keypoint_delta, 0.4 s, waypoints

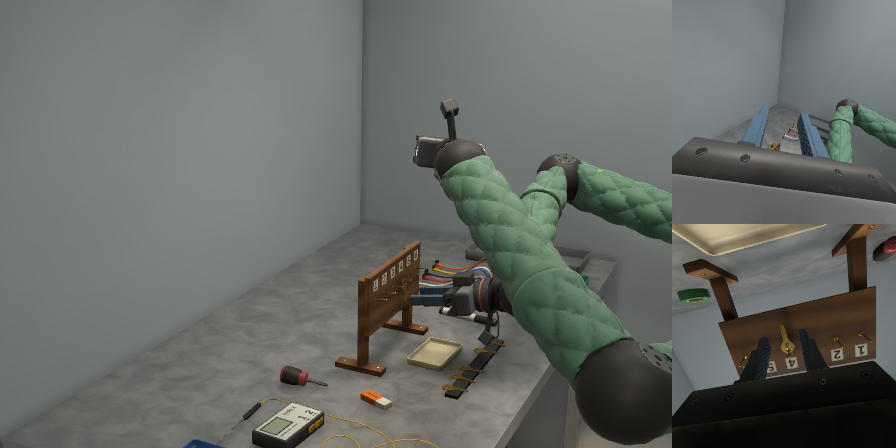R 175 680 1713, -88 19 44, -45 0 -89, 40. L 185 344 1604, -7 4 100, 99 12 7, 40. Camera 803, 0 30 96, 100 0 0

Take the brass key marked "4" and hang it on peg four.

R556488471500500501500500501 L500500500500500500501500499
